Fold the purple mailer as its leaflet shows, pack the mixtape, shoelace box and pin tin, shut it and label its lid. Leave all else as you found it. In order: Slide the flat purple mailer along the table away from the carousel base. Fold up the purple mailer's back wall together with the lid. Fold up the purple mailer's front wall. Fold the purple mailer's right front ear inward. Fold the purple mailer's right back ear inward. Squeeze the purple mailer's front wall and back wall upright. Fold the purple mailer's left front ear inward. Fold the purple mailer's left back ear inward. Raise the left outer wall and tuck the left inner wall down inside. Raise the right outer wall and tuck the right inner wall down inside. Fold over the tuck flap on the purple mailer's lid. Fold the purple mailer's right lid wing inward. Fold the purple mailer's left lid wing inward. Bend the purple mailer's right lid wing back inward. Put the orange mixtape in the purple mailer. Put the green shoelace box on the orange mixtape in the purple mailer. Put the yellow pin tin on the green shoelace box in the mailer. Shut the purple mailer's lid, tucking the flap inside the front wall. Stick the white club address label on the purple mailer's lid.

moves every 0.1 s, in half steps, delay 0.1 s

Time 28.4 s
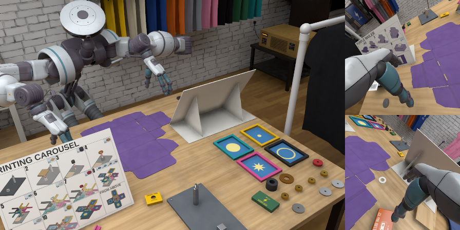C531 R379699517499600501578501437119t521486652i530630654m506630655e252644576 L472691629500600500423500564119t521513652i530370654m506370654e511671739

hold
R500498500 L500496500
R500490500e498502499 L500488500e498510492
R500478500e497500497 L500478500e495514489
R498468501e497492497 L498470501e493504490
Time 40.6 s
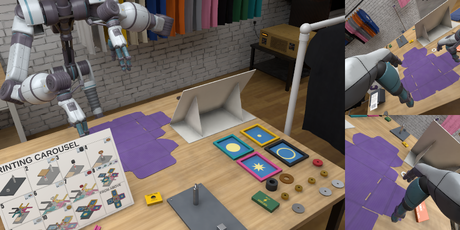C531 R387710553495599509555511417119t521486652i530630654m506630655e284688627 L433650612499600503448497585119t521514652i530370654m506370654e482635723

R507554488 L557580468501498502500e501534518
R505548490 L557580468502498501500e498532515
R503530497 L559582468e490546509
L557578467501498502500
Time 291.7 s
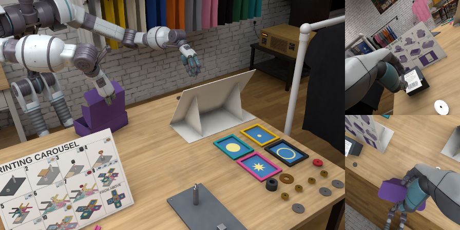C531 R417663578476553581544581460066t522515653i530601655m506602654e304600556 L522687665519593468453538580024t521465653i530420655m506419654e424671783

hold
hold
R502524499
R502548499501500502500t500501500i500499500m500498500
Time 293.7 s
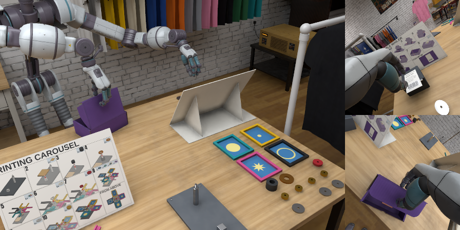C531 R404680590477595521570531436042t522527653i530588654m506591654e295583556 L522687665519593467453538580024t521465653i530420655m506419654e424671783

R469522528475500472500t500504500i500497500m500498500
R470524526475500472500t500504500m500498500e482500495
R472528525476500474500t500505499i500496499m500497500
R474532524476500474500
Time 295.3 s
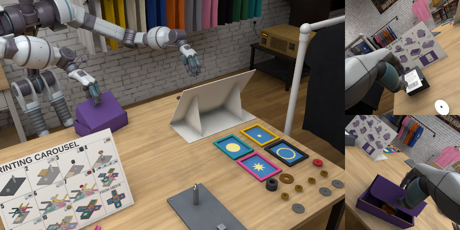C531 R395689599515598487573480434038t522529653i530586655m506587654e291590553 L522687665519593467453538580024t521465653i530420655m506419654e424671783

hold
hold
R493518506488502489500 L495512506488500493500
R485534513479502477500 L491522511475500485500
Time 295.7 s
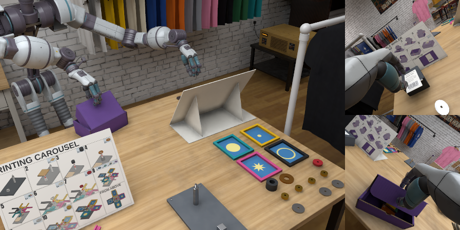C531 R395689599516598485572478434036t522529653i530586654m506586654e291590553 L522687665520592466454539580024t521465653i530420655m506419654e424671783

R480542518476500474500 L486534517470500482500
R486536515476500476500t500504499i500498500e521574502 L488526516467500481500
R489536512479500477500t500501500i500499500e513588500 L489528514467498481500
R490532509484500482500t500499500i500499500m500500499e499586498 L489530512467498481500
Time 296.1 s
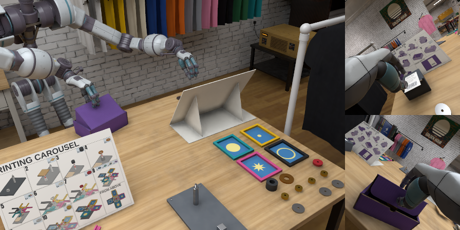C531 R392696602533589469566455440036t522530653i530586655m506586654e295603553 L520692668531579447460561568024t521465653i530420655m506419654e414681790

R491524505500500500500i500499500m500500499e488546495 L487534512467498481500
R498510499516502518500t500501500m500499500e482494495 L491528511467498481500
R499506498522502527500t500502500i500500499m500500501e482472495 L494532508475498485500
R498506499525502528500t500501500m500501501 L499534498480500487500
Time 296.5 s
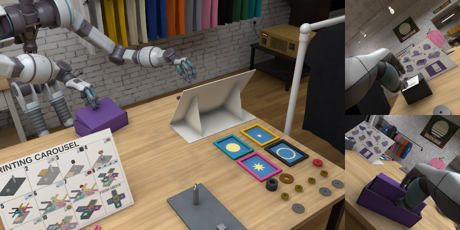C531 R390700603528592474568462437038t522528653i530586654m506587654e292610552 L518697670542558430470581550024t521465653i530420655m506419654e395703780

R499506498527500529500i500501500m500501500 L508534483488500493500
R501504498527500529500t500499500m500501500e486466496 L515530473
R501504498527500528500t500498500i500502501 L517524472
R502504499527500528500i500501500m500501500 L514526477t500497500i500502500m500501500
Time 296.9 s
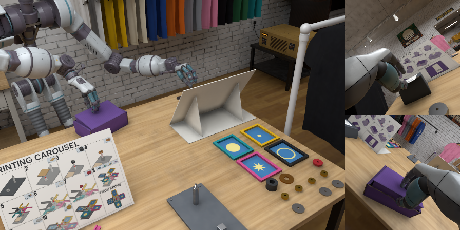C531 R389701604507599493573490432041t522528653i530588655m506589654e290604551 L521703665543553427473585545024t521465653i530420655m506419654e393709767

R504506499527500528500e498476501 L513520480t500494500i500505500m500504500
R505506496527500528500m500500499 L509512483i500505500
R503510495524500524500m500499500 L507506489t500495500i500505500m500504500
R503506497518500520500m500499500 L503506495t500495500i500505500m500504500
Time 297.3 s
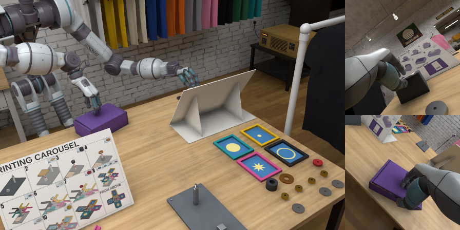C531 R389703604488599512572517433042t522527653i530588654m506589654e290601552 L523707662543553427473585545014t521459653i530425655m506423654e394709762

R502496499510500512500 Lt500495500i500505500m500504500
R500484500e501484502 Lt500495500i500506500m500504500
R500468500i500501500e494476500 Lt500495500i500506500m500504500
R500458500m500501500e492474500 Lt500495500i500506500m500504501
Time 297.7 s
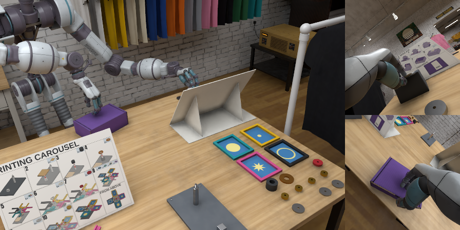C531 R389701604483597516571524434041t522527653i530588654m506589654e290599552 L523707661544553427473585545004t522454653i530431655m506428654e394709762

R498472501e494484500 Li500502499m500505500
Ri500501500 Lt500499499i500501499m500505500
R500502500 Lt500496499i500505499m500501500
Lt501492498i500508498m500501499
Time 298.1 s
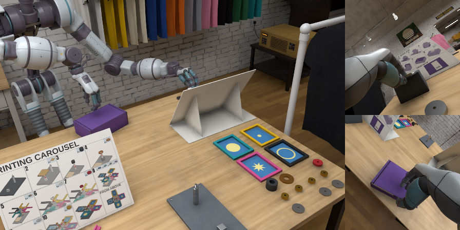C531 R389696604483597516571523434043t522527653i530589654m506590654e289596552 L523707661544553427473585545000t521452654i530432655m506432655e394709762

R498496494t499502500i500499500m500499500 L500498500t501488496i499509497m500501498
R481478477t499505500i500496500m500496500 L502490499t501488496i499509497m500502498
R464460456502498499500t500505500 L503476497
R465462452502488499500t500504500i500496500m500496500e430478487 L503466497t501490497i500510497
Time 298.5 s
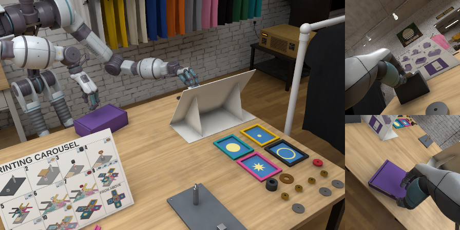C531 R387693601482597516571524434037t521530653i530587654m506587654e286595551 L523705661543553427472585545000t522450653i530433655m506432654e394709762

R475478459500476500500i500499500m500500501 L501462498502500499500
R490494467499468498500t500505499i500498500m500499500 L503466495502500501500i500508497m501503499e521478527
R500500471499466498500t500501500i500498500m500498500 L507466494505500503500e524472531
R502504472499466498500t500502500i500499500m500499500 L507464494507500502500e528468531
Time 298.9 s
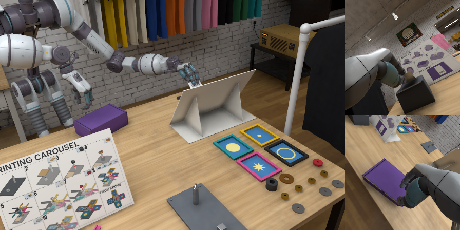C531 R382689592481597513583523449031t522534653i530584654m506585654e273592549 L524698660543554428472584547000t521450653i530435655m506431654e398706766

R500506471499466498500t500498500m500499500 L505466490507500504500e533466534
R498504471499466498500m500499500 L505462490508500506500
R498502473501466498500 L504458493511500507500
R500502473501464498500i500499500 L503450497513500509500
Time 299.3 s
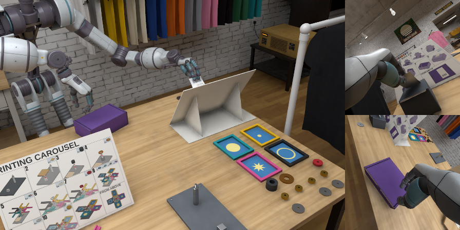C531 R382689585480598507594521475031t521533653i530584654m506584654e266594548 L525689658541561432468579553000t522450653i530435655m506431654e407695776

R500504473499464498500 L500446500517500509500
R498504471499466498500e487502500 L496442507520500513500
R498502471499466498500 L487438512521500515500
R498502471499466498500 L468448503516500512500
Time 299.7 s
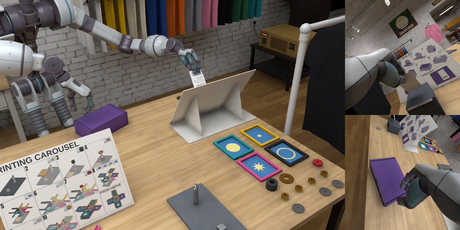C531 R382690580480598502598520497030t521533653i530583654m506583654e264594548 L524679659536572441463569562000t522450653i530435655m506431654e416681785

R498506473500464500500 L447466491511498507500
R500504471500464500500 L426486470504496501500
R500502471499466498500 L411498453497494497500
R498504471499466498500e493514498 L403510447494494495500
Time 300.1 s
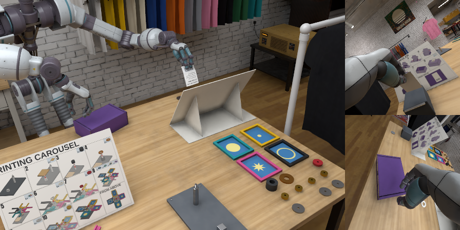C531 R382691573481598496595519526030t521533653i530583654m506583654e262598547 L509674655536576446459565564000t522450653i530435655m506431654e415679790

R498504471501464498500e499514498 L403508447494492495500
R498504471499464498500 L403508447494492495500
R498506471500466500500 L403512447494494495500e426594439
R498502473500466500500 L406506449492494494500e422586433
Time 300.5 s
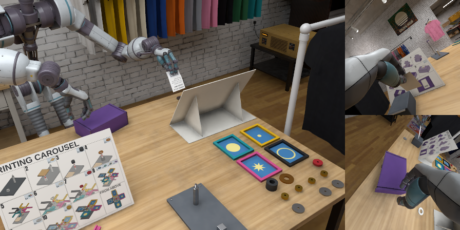C531 R382692567484598491585518550030t521533653i530583654m506583654e262602547 L488675644541572445458569559000t522450653i530435655m506431654e401699779

R499504475499468498500 L406508449494492495500
R499502484499480498500 L403512447494494495500
R498500494500492500500 L403508447494494493500
L403510447494494493500
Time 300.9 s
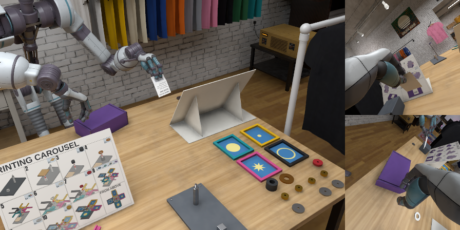C531 R382692563487599489576517563030t521533653i530583654m506583654e263605547 L468676633547568444458573553000t522450653i530435655m506431654e383715764

L404510449494492495500
L403508447494492495500
L401508446494494495500e401538440
L403508447494494495500e427522465
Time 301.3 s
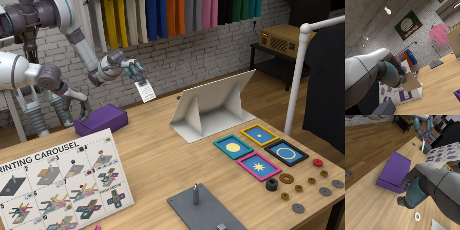C531 R382692564487599489576517563030t521533653i530583654m506583654e263605547 L447677622553563443458577547000t522450653i530435655m506431654e361726749

L406510449494494493500e449514484
L406508449494494493500e459510487
L404512449494494495500e463508486
L403506447494494495500e470506484
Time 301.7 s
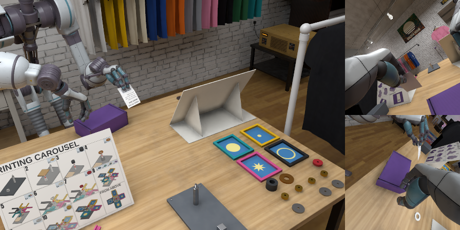C531 R382692564487599489576517563030t521533653i530583654m506583654e263604547 L426679611558559443459581542000t522450653i530435655m506431654e350728745

L405510447494494495500e478504483
L410510449494492493500e491502484
L415510452494494493500e508498483
L431514456497496497500e528494483
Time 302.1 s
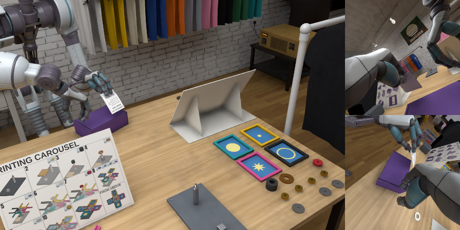C531 R381692563487599489576517563030t521533653i530583654m506583654e263605547 L406681600563554444460584536000t522450653i530435655m506431654e347729741

L448520459e545490484
L460522462500500500500e545490484
L469524467e537490485
L481514478e522494489
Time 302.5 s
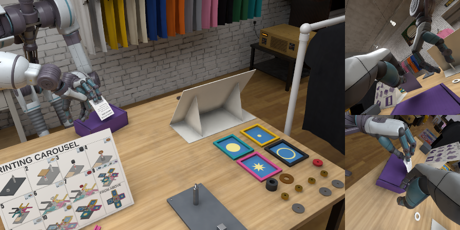C531 R382692564487599489576517563030t521533653i530583654m506583654e263605547 L397685592564553445460585535000t522450653i530435655m506431654e355727738

hold
hold
hold
hold
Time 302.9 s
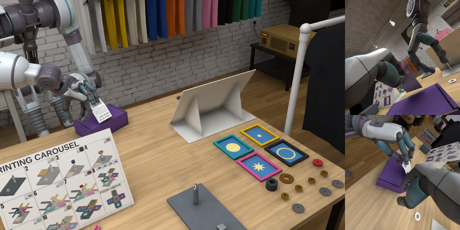C531 R381692564487599489576517563030t521533653i530583654m506583654e263604547 L396686591564553444460585535000t522450653i530435655m506431654e356726737

hold
hold
L499498498
Lt502490497m500504498
hold
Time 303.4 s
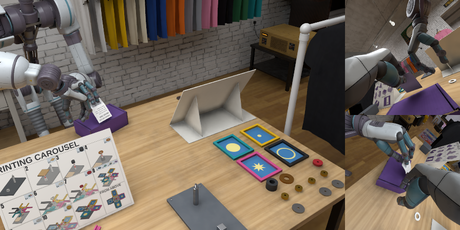C531 R382692564487599489576517563030t521533653i530583654m506583654e263604547 L396685591564553444460585535000t522450653i530435655m506431654e356726737

hold
L495506506e509500508
L488512510e515498516
L487514512e520496519
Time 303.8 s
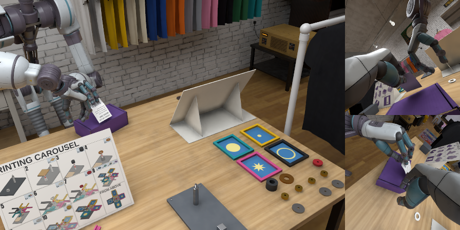C531 R382692563487599489576517563030t521533653i530583654m506583654e263604547 L395686592564553444460585535000t522450653i530435655m506431654e357726737

R506500505 L489512512e520494517
R526506530 L488516510e509498516
R550512556 L490518509
R560516568e567498507 L491520511
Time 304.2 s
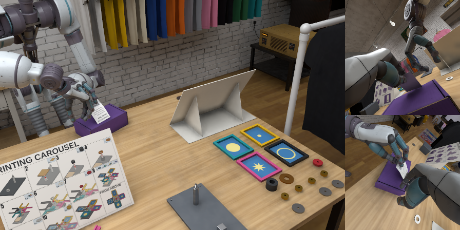C531 R385693568487599489576517563030t521533653i530583654m506583654e265604547 L392689594564553444460585535000t522450653i530435655m506431654e360726741

R557518565e563498509 L491520511
R541520553 L490522509
R526524540 L491526505
R515526523 L492524502
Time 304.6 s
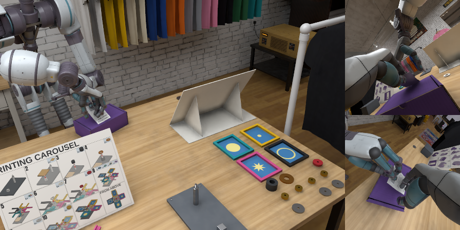C531 R396698581486598489576518562030t521533653i530583654m506583654e280605549 L391695596564553444460585535000t522450653i530435655m506431654e358727745

R508526514 L496522501
R504526505 L501516502
R501522502 L501506502
R500514500
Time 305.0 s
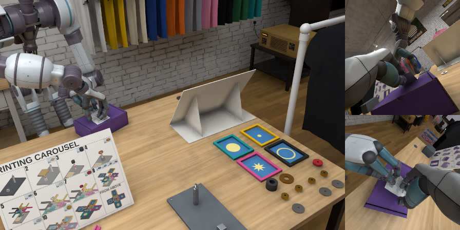C531 R397702583487599489576517562030t521533653i530583654m506583654e282608549 L390698596564553444460585535000t522450653i530435655m506431654e357727747

hold
Ri500502501
Ri500503501
hold
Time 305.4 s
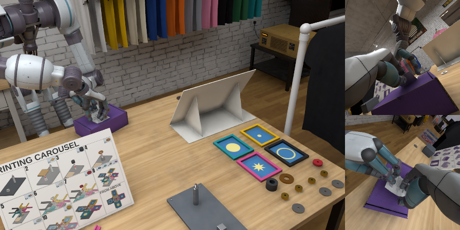C531 R398703583487599489576517562029t521533653i529581654m506583654e282609549 L390698597564553444460585535000t522450653i531434655m506432654e357727747

R498508501i501504501
R498510501
R498510501i501505501
R498510501
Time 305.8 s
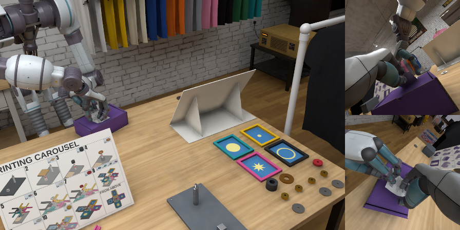C531 R398704583487599489576517562029t521533653i530581654m506583654e282609549 L390698597564553444460585535000t522450653i531434655m506432654e357727747

hold
R498510501i500506501
Ri500506502 Lt502490497m500502500
R496510501i501507502
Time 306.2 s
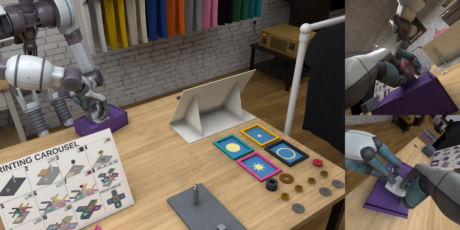C531 R398704583487599490576516562029t521533653i530581654m506583654e282609549 L390698597564553444460585535000t522450653i531434655m506432654e356727747

Ri501507502 L501500498
hold
Ri501508502 Lt502493498i499507498m500501499
R498512501 Lt501498499i500502499
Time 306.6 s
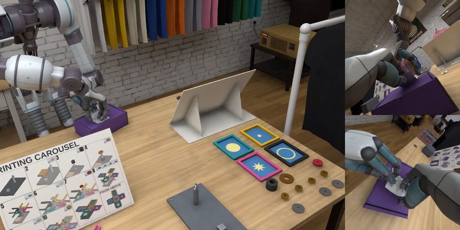C531 R398704583488599490577516562029t521533653i530581654m506583654e282609549 L390698597564553444460585535000t522450653i530434655m506432654e356727747

Lt500501500i500499500m500499500
hold
R496512501i501509502 Lt500501500i500499500m500499500
Lt500501500i500499500m500498500
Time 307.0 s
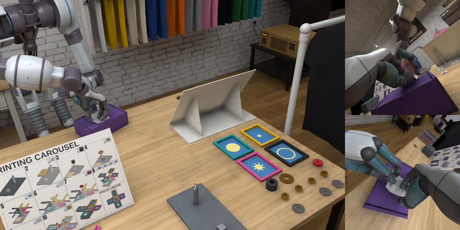C531 R398704583488599490577516562030t521533653i530582654m506583654e282609549 L390698596564553444460585535000t522452654i530433656m506431654e357727747

Lt500503500i500497500m500497500
Ri501510501 Lt500506500i500491500m500493501
Lt500510499i500488500m500491500
Ri501510502 Lt500510499i500493499m500494500
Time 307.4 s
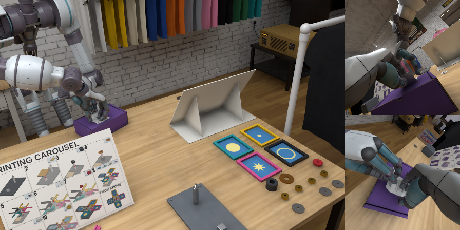C531 R398704583488599490576516562030t521533653i530583654m506583654e282610549 L390698596564553444460585535013t521459654i531425655m506425655e357727747

Lm500498500
Ri500509502 Lt500504499
Lt500501500i499500500
Ri500509502 Lt500499500
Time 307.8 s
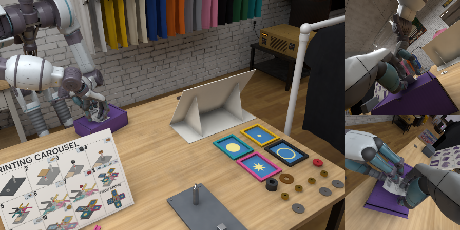C531 R397704583487599490576516563030t521533653i530583654m506583654e282610549 L390698596564553444460585535023t521466653i530423654m506422655e357727747

Lt500498500
Lt500497500
Lt500496500
hold
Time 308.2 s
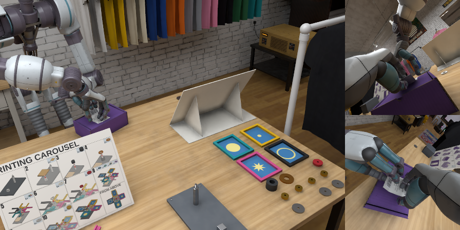C531 R397704583487599490576516563030t521533653i530583655m506583654e282610549 L390698596564553444460585535022t521465653i530422655m506423655e357727747

L498500501t500498500i500499500m500498500
R500512500499500504500 L492498509
R501514498502500506500 L482498518t501500500
R501514498504500507500 L480496523i500499500e494500521
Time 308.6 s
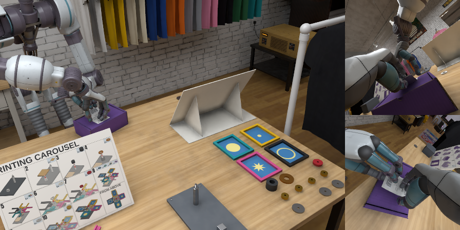C531 R398704583486599491576516563031t521533653i530584655m506583654e283610549 L388697598564553444460585535021t521463653i530421655m506421655e355727748

R499514498504500507500 L482494524t500502500i500498500m500499500e498500521
R501514498502500508500i500508501 L493486531t500505500i500495500m500495500
R501514498503500510500 L501482539t500502500i500498500m500499500
L517470551t500504500i500496500m500496500
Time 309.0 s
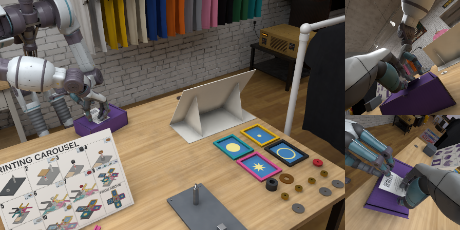C531 R398704583482598495575517563031t521533653i530584655m506583654e285611550 L385695605564553444460585535028t522466653i530418655m506418655e355727754

Ri500507501m500501501 L537464560t500506500i500494500m500494500e532486553
L553464568t500509500i500491500m500491500e548478563
L565464571t500511500i500490500m500490500e552472570
L570464573t500511500i500490500m500489500e553468574
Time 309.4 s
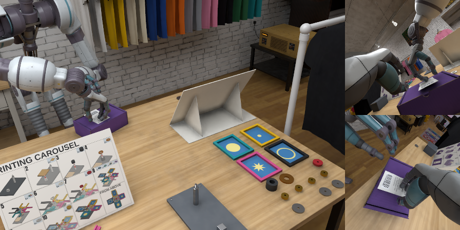C531 R398704583481598495575518563030t521533653i530584655m506582654e285611550 L395687620563553444460585535045t521475653i530409655m506409655e364722767

Ri500506501m500502501 L570464573i500493500e556462575
Rm500503502 L572464573m500496500e557456579
L568464568e551452575
L542478542e531468547
